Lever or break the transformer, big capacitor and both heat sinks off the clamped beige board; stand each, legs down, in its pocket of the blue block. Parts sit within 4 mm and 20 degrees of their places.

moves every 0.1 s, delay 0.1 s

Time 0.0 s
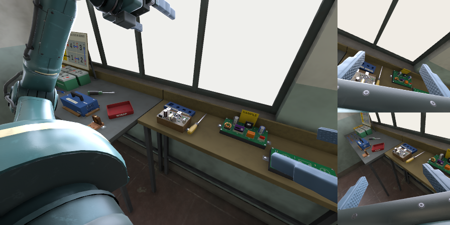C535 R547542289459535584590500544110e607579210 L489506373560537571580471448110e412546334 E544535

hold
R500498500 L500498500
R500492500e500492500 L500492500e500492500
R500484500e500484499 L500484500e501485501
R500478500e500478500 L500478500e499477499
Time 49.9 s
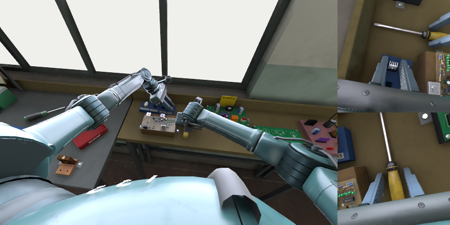C548 R518643355501591541598507481040e570577281 L502637382560579487479500402024e441578321 E519548

R500493500 L500493500
R501485500 L500485500
R503473497 L499472497500499500500
R507464492 L497463493500498500500e472496498
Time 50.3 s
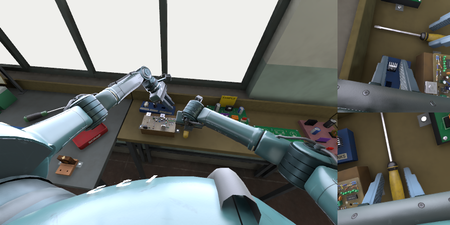C548 R519638355501591541598507481040e573575281 L502632382560579487479500402024e437577321 E519548

R514464484 L494470478500498500500
R521468476 L491483462500498500493
R524471474 L489492453499498500500
R523473475 L488496451499497500500
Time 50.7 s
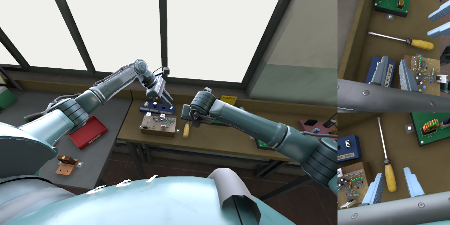C548 R524624348501591541598507481040e583571279 L499621373560579490482501402024e424579317 E519548

R518481481 L488499451
R511488488 L489500452500498500500
R505495494 L492506463
R502499498 L496512475499499500500
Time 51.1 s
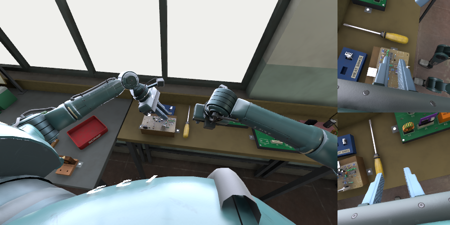C548 R532615340501591541598507481040e594568275 L494620352560580492486501401017e406581306 E519548

L500515488
L501513496
R500500500 L501508499
hold
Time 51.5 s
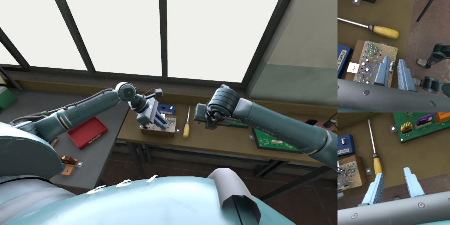C548 R533615339502591541598507481040e594568274 L493626345560580492487500401017e403583302 E519548

hold
L500500501500500500483
hold
L500500500
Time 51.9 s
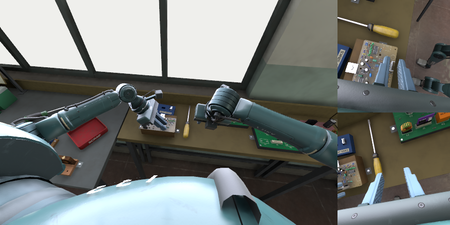C548 R533615339502591541598507481040e594568274 L493626345560580492487500401012e403583302 E519548

hold
hold
L500499501497500500500
L500498503494500501500
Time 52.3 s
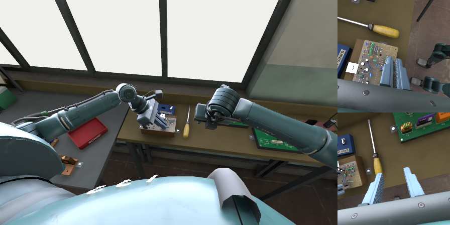C548 R533615339502591541598507481040e594568274 L494626345560580492487500401005e403583302 E519548

L501497506490500501500
L501495510487499501500
L502494513486499502500
L502492517487499502500
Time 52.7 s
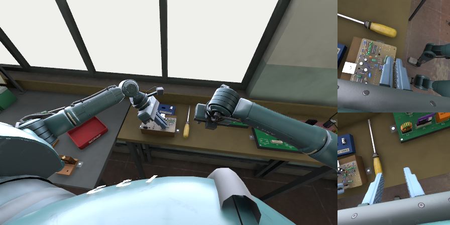C548 R533615340502591541598507481040e594568275 L494626346558579479486484402005e408583306 E519548

L502491519491498500500
L501492516494498500500
hold
L500499500499500500500
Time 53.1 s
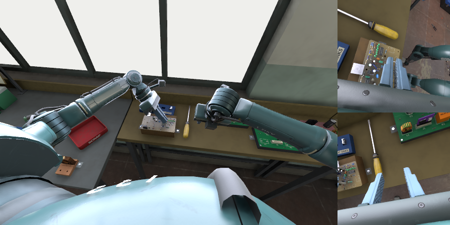C548 R533615339502591541598507481040e594568274 L494624350557576467488468406005e415582311 E519548

hold
hold
L500497500502501500500
L500494502505501499500
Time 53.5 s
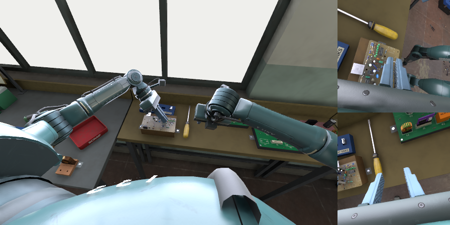C548 R533615339502591541598507481040e594568274 L494624351557575466488467406005e416582311 E519548

L500492509509502498500e494494502
Re501497501 L499492517511503498500
L498495533511503498500
L496498548511503498500
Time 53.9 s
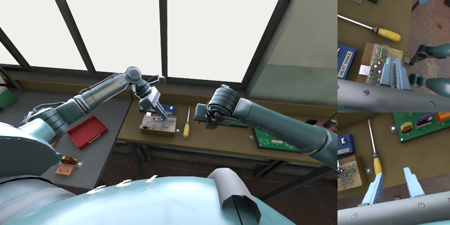C548 R533615339502591541598507481040e595567275 L494620356557578475483481403005e416579313 E519548

L496500556511503498500
L496503555511502499500
L497514542509502499500
L498524527506501499500
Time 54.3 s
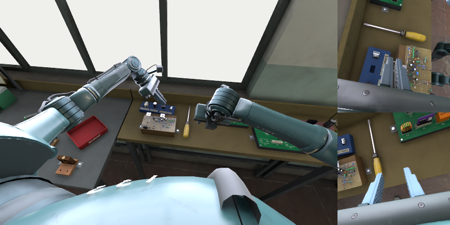C548 R533615339502591541598507481040e595567275 L492621377559579483479495402005e425576320 E519548

L499525513
L500519504
L500511500
hold
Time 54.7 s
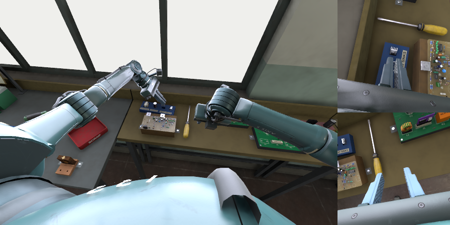C548 R533615339502591541598507481040e595567275 L492630384559579487478500402005e433575322 E519548

L500500500
hold
L501500500
L501502500
L501504500
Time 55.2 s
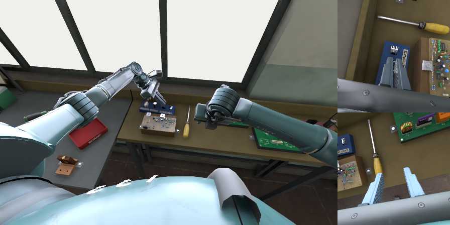C548 R533615339502591541598507481040e595567275 L492631384559579487478500402005e434576322 E519548

L500505500
L500506499
L500506500
L500506500
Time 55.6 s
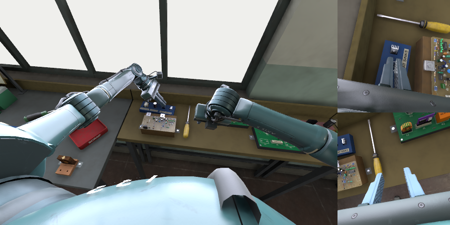C548 R533615339502591541598507481040e595567275 L492633384559579487478500402005e435576322 E519548

L500505500
L500504500
hold
L500501500
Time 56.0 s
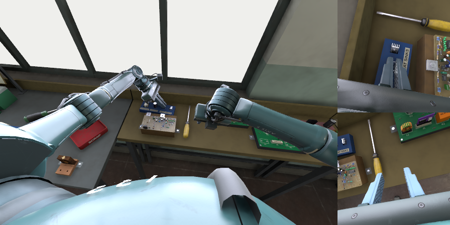C548 R533615339502591541598507481040e595567275 L492636384559579487478500402005e436576322 E519548

hold
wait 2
L500500500500500500510
hold
hold
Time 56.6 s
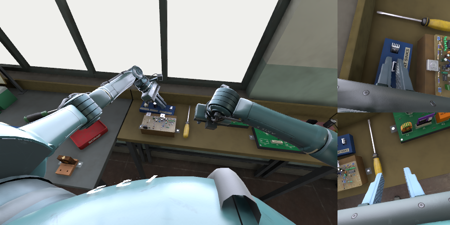C548 R533615339502591541598507481040e595567275 L492636384559579487478500402014e436576322 E519548

hold
L499496500
L498489500
L494478501
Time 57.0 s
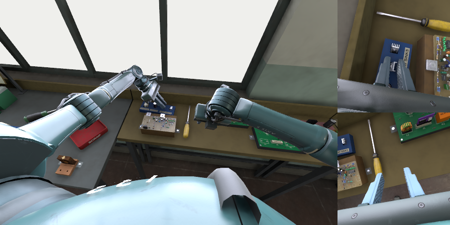C548 R533615339502591541598507481040e595567275 L492634384559579487478500402015e436576321 E519548

L488466503
L478462505
L467466508
L459471509500500500535e479483503
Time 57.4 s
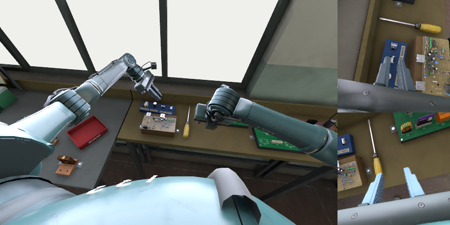C548 R533615339501591541598507481040e595567275 L484620386559580487479500402015e428573322 E519548

L457476509e481482503
L464482508
L476488506
L487493503
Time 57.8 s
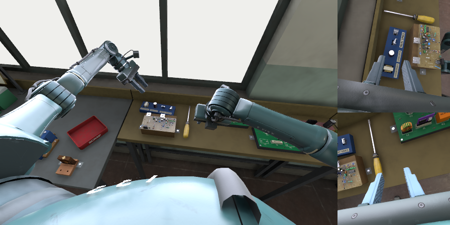C548 R533615339502591541598507481040e595567275 L467610390559579487479500402044e420566323 E519548

hold
hold
hold
hold
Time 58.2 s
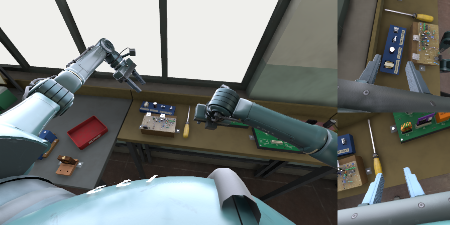C548 R533615339502591541598507481040e595567275 L466610390559579487479500402050e420565323 E519548

hold
hold
hold
hold
